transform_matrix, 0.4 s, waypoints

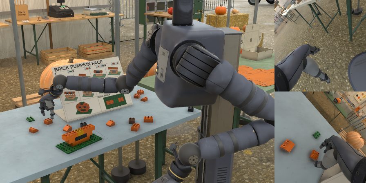R 589 -495 844, 0 0 -100, 68 -73 0, 32, tips 15 14 124, 15 79 125, 6 44 74, -10 41 66, -21 39 59. L 186 249 795, -6 -2 -100, -100 -6 6, 96, tips 15 12 123, 21 -106 124, 4 -106 125, -13 -107 122, -28 -104 102. Base. Camera 416 1112 1523, -17 -93 -34, -98 18 0
right matrix: 0.732 0.681 -0.003 0.589 0.681 -0.732 0.003 -0.495 0.000 -0.004 -1.000 0.844; gripper: 0.032; thumb: 0.015 0.014 0.124; index: 0.015 0.079 0.125; middle: 0.006 0.044 0.074; ring: -0.010 0.041 0.066; little: -0.021 0.039 0.059
left matrix: 0.065 -0.996 -0.061 0.186 -0.998 -0.064 -0.020 0.249 0.016 0.062 -0.998 0.795; gripper: 0.096; thumb: 0.015 0.012 0.123; index: 0.021 -0.106 0.124; middle: 0.004 -0.106 0.125; ring: -0.013 -0.107 0.122; little: -0.028 -0.104 0.102
base: 0.000 0.000 0.000

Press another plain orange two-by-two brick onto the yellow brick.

right matrix: 0.732 0.681 -0.002 0.588 0.681 -0.732 0.002 -0.494 0.000 -0.003 -1.000 0.821; gripper: 0.021; thumb: 0.015 0.022 0.124; index: 0.015 0.070 0.125; ring: -0.010 0.041 0.065
left matrix: 0.065 -0.996 -0.060 0.186 -0.998 -0.064 -0.018 0.249 0.015 0.062 -0.998 0.795
